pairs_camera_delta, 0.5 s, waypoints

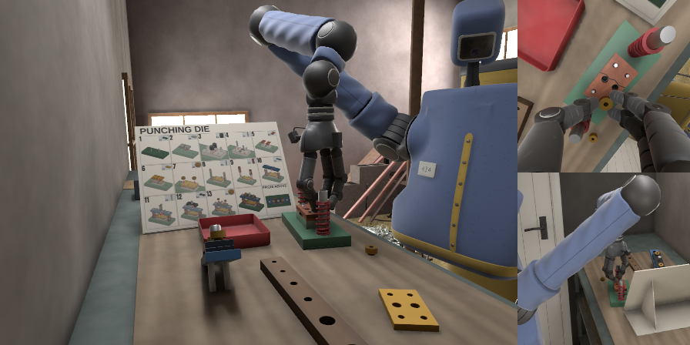R 139 63 795, 3 99 15, 72 -13 68, 14, tips 0 -19 176, 15 19 178, -15 17 177. Camera 281, -3 -99 -15

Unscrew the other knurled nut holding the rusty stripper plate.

position x=-1 y=-2 z=+2 rotation rx=+1.2 ry=+47.5 rz=+7.1 grip=+6 thumb thumb_x=+0 thumb_y=-2 thumb_z=-1 index index_x=+0 index_y=+2 index_z=-1 middle middle_x=+0 middle_y=+4 middle_z=+0
